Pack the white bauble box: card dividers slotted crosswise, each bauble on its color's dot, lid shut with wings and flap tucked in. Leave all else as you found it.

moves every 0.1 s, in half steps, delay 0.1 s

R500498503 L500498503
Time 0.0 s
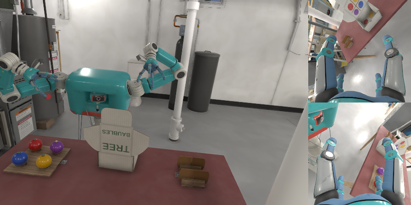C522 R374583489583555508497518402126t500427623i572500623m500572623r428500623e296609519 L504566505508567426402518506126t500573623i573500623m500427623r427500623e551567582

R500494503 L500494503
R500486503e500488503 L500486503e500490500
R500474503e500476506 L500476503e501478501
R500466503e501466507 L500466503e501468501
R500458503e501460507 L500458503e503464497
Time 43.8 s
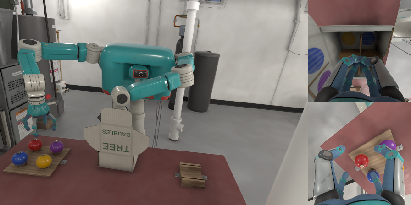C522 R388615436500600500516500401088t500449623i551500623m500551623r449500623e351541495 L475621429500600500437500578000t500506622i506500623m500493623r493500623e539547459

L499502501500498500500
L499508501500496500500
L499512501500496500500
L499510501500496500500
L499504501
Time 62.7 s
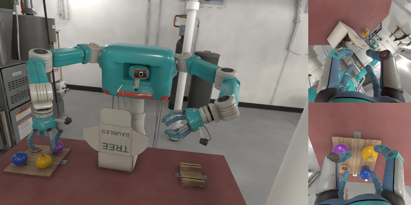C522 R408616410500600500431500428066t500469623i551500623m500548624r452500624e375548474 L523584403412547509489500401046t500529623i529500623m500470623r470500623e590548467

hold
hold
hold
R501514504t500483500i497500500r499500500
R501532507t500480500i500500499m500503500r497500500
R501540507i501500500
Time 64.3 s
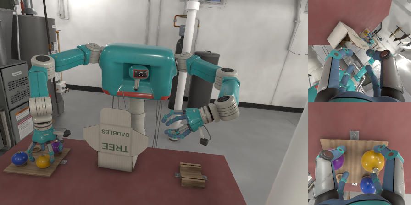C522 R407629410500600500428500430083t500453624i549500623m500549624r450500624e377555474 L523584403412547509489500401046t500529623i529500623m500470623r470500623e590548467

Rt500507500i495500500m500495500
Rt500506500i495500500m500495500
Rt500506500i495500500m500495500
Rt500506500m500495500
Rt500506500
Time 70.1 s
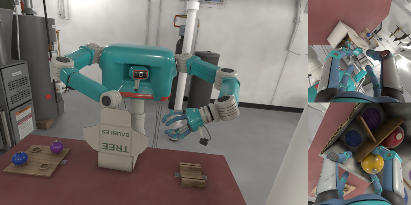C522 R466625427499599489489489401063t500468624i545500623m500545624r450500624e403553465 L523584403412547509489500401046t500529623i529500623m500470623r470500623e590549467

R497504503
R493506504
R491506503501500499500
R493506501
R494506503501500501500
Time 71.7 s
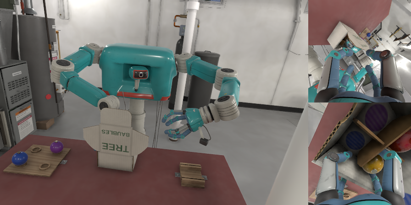C522 R464630427499600493489493401063t500468624i545500623m500545624r450500624e403556465 L523584403412547509489500401046t500529623i529500623m500470623r470500623e590549467

Ri505500500
Ri502500500m500502500
Rm500499500
Ri499500500m500498500
Ri498500500
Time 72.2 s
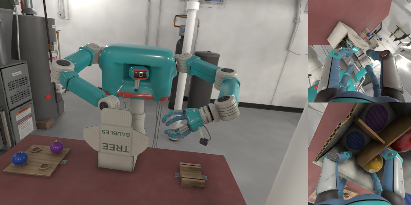C522 R464630427499600493489493401067t500468624i548500623m500548624r450500624e403556465 L523584403412547509489500401046t500529623i529500623m500470623r470500623e590549467

Ri497500500
Ri498500500
Ri501500500
Rm500501500
Rm500501499
hold
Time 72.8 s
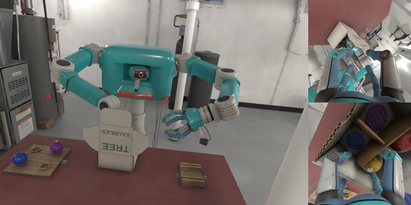C522 R464630427499600493489493401066t500468624i547500623m500547624r450500624e403556465 L523584403412547509489500401046t500529623i529500623m500470623r470500623e590549467

R500486503
R500468503
R499450501497500500500
R500438503
R497434511
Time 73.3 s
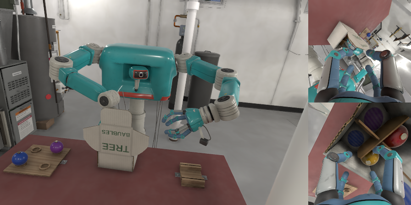C522 R464623428499600491490491401066t500468624i547500623m500548623r450500624e402553465 L523584403412547509489500401046t500529623i529500623m500470623r470500623e590549467

R488436525
R467452538503500500500
R440476545
R420494547506500500500
R413498549507500499500
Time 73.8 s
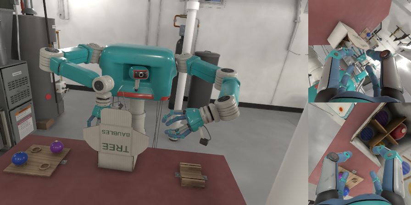C522 R454611436499600493489493401066t500468624i547500623m500548623r450500624e391544467 L523584403412547509489500401046t500529623i529500623m500470623r470500623e590549467

R412500544507500499500
R409500536506500500500e425488543
R408504517506500500500e433486543
R410508491506500500500
R420514469
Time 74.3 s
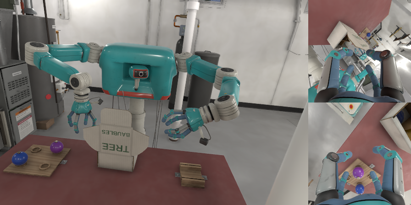C522 R429613444500600498490498401066t500468624i547500623m500548623r450500624e369541478 L523584403412547509489500401046t500529623i529500623m500470623r470500623e590548467

R435512451503498500500
R450512451
R466508460
R482504476
hold
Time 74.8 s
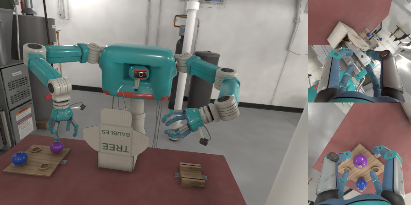C522 R415616432500600500490500400066t500468624i547500623m500548623r450500624e364543481 L523584403412547509489500401046t500529623i529500623m500470623r470500623e590549467

hold
hold
hold
R500514500t500488500i497500500m500497500r506500500
R500532500t500481500i504500500m500504500r499500500
R499540501m500504500
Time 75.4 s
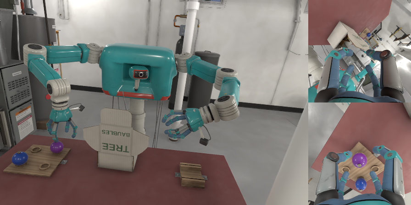C522 R414618431500600500491500400068t500466624i547500623m500547623r450500624e365544481 L523584403412547509489500401046t500529623i529500623m500470623r470500623e590549467

R499538501
R500534503
R500530503
R499516501
hold
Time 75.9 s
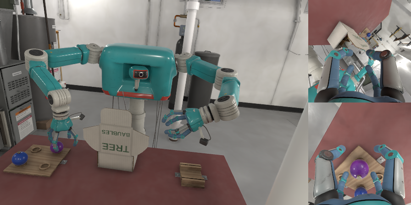C522 R414628431500600500490500400088t500449624i551500623m500551623r449500624e366550480 L523584403412547509489500401046t500529623i529500623m500470623r470500623e590549467

R501498501
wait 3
Rm500495500r505500500
hold
Rm500495500r505500500
Rm500495500r505500500
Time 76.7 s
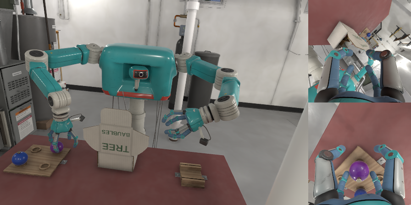C522 R414629431500600500490500400085t500449624i551500623m500547623r452500624e366551480 L523584403412547509489500401046t500529623i529500623m500470623r470500623e590549467

Rm500495500r505500500
Rr505500500
Rm500495500r505500500
hold
hold
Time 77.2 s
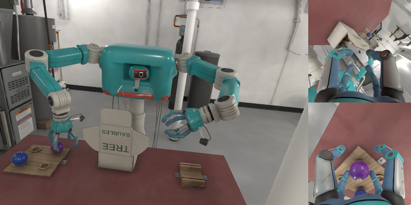C522 R414629431500600500490500400082t500449624i551500623m500544623r455500624e366551480 L523584403412547509489500401046t500529623i529500623m500470623r470500623e590549467

R500476503
R501452501
R501430501
R507420501
R528426509
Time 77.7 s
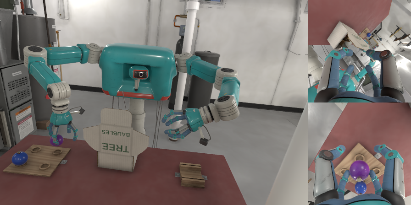C522 R415618431500600500490500400081t500449624i551500623m500544623r455500624e365546481 L523584403412547509489500401046t500529623i529500623m500470623r470500623e590549467

R556442515
R582466521
R596484524500502500500e548492467
R600494522
R602496518
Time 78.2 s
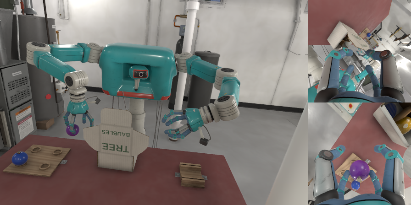C522 R434608436500600500490500401081t500449624i551500623m500544623r455500624e372540476 L523584403412547509489500401046t500529623i529500623m500470623r470500623e590549467

R602498512
R603498508
R602498504
R602498501
R603500500
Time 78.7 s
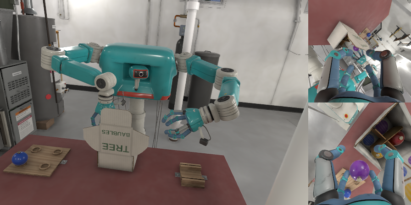C522 R462608438500600500490500401081t500449624i551500623m500544623r455500624e393542466 L523584403412547509489500401046t500529623i529500623m500470623r470500623e590549467

R602500501497500500500
R596498501
R588498501
R569498499
R548498500
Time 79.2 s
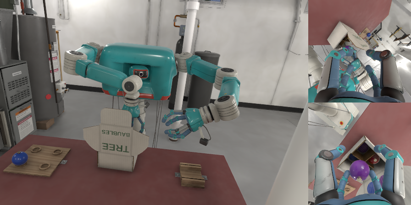C522 R488609438499600500489500401081t500449624i551500623m500544623r455500624e419544464 L523584403412547509489500401046t500529623i529500623m500470623r470500623e590548467

R524498502
hold
hold
hold
hold
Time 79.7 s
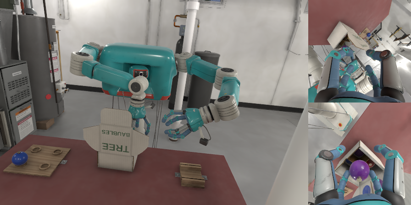C522 R493609438500600500489500401081t500449624i551500623m500544623r455500624e425545464 L523584403412547509489500401046t500529623i529500623m500470623r470500623e590548467

R500508506500498500500
R500522508
R500528508500498500500
R500528506500498500500
R500526503500498500500
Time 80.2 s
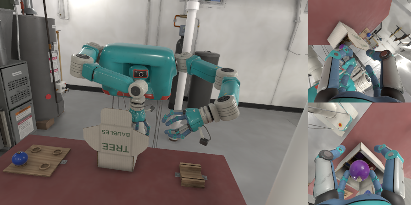C522 R493614439500600500491500400081t500449624i551500623m500544623r455500624e425547464 L523584403412547509489500401046t500529623i529500623m500470623r470500623e590548467

R500520503
R500510503
hold
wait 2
R500500500
R500504500
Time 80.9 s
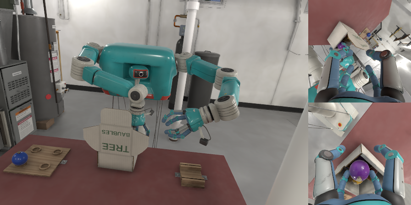C522 R493618440500600500492500400081t500449624i551500623m500544623r455500624e426550465 L523584403412547509489500401046t500529623i529500623m500470623r470500623e590548467

R500508503
R500508503
R499508501
R496506499
R493502496
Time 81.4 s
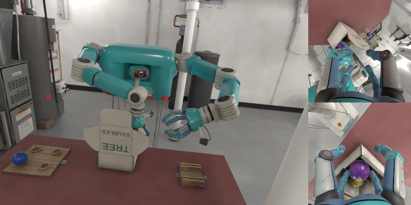C522 R493621439500600500491500400081t500449624i551500623m500544623r455500624e426552465 L523584403412547509489500401046t500529623i529500623m500470623r470500623e590548467

R492500494
R492500494
R492498494
R492500497
hold
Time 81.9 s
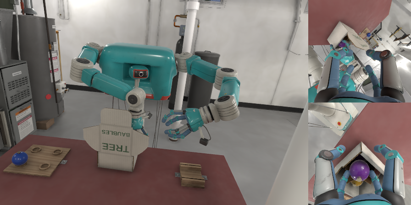C522 R491622438500600500492500400081t500449624i551500623m500544623r455500624e425552465 L523584403412547509489500401046t500529623i529500623m500470623r470500623e590548467

R500500503
R506500506
R508502509
R508500509
R508500509
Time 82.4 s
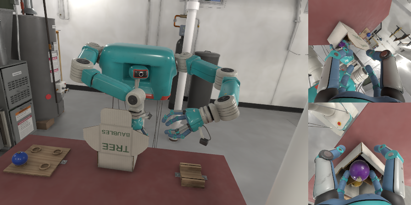C522 R491623438500600500492500400081t500449624i551500623m500544623r455500624e425553465 L523584403412547509489500401046t500529623i529500623m500470623r470500623e590548467

R507502507
R506506506
R503508503
R501508504
R501508504
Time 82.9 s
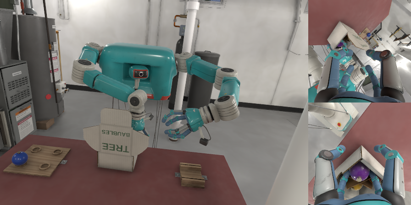C522 R493625439500600500491500400081t500449624i551500623m500544623r455500624e427554465 L523584403412547509489500401046t500529623i529500623m500470623r470500623e590548467

R503508503
R501508501
R500508503
R500510503
R500510503
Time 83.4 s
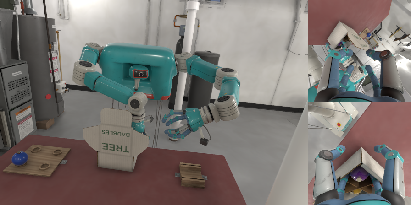C522 R493627440500600500492500400081t500449624i551500623m500544623r455500624e427556466 L523584403412547509489500401046t500529623i529500623m500470623r470500623e590548467

R499508501
R499506501
hold
hold
hold
